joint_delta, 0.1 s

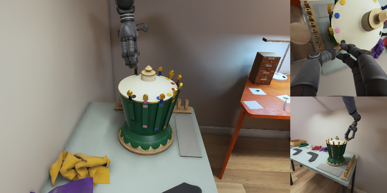R joints 114 4 -132 61 -71 59 31, 896 -8 295, -31 14 -94, -32 92 24, 0, tips 0 -7 175, 15 13 178, -15 1 174. Torso joints 718. Base. Camera 371 604 619, 51 -69 -52, -79 -61 3

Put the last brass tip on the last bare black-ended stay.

R492503502496503509497500t500529482i500463478m500481489
